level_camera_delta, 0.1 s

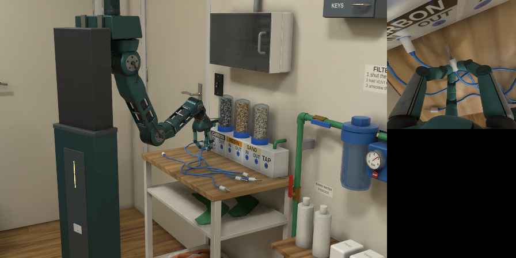R 59 610 2233, 14 99 8, -33 12 -94, 6, tips 0 -6 148, 17 10 153, -6 4 149. Base. Camera 662, 0 23 97, 100 0 0

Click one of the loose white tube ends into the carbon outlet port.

R509499505501501498540t500530476i453473452m536479459
